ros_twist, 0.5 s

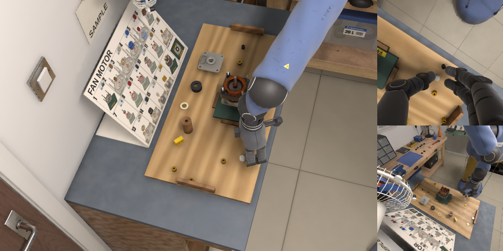R 574 -533 77, 0 -1 -100, 18 98 -1, 19, tips 0 -21 176, 15 20 178, -15 20 178. Base. Camera 863 11 1330, -11 -49 -87, -92 37 -10

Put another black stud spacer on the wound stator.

twist: {linear: {x: 0.000, y: 0.016, z: -0.031}, angular: {x: 0.00, y: 0.00, z: 0.02}}
gripper: {position: 0.019}
thumb: {thumb_x: 0.000, thumb_y: 0.000, thumb_z: 0.000}
index: {index_x: 0.000, index_y: 0.000, index_z: 0.000}
middle: {middle_x: 0.000, middle_y: 0.000, middle_z: 0.000}
cmd_vel: {linear: {x: 0.000, y: 0.000}, angular: {z: 0.000}}
